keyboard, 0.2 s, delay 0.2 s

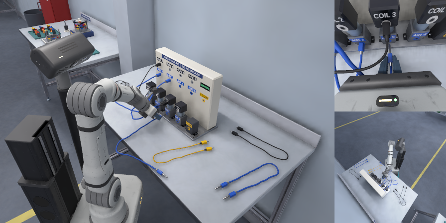R -50 769 1025, 47 80 36, 62 -1 -79, 13. Base. Camera 811, 0 58 81, 100 0 0

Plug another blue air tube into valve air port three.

> d4 r1 w4 x12
